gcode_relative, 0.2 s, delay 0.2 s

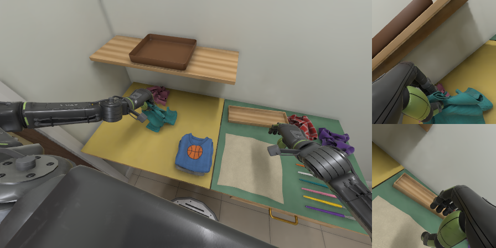R 460 -203 191, 26 4 -96, 95 16 26, 48, tips 15 15 124, 21 78 126, 4 78 125, -13 79 122, -28 81 110. L 468 336 184, 41 -4 -91, -91 8 -42, 3, tips 15 -29 124, 19 -47 124, 4 -47 125, -13 -47 122, -28 -90 109. Base. Head 20 55. Camera 90 26 677, 54 20 -82, 34 -94 0

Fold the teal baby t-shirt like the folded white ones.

T1 G91 G1 X0.0 Y0.0 Z0.0 A0.0 B0.0 C0.0 S47.7
T2 G91 G1 X-13.0 Y14.0 Z10.3 A0.2 B2.0 C0.0 S0.0
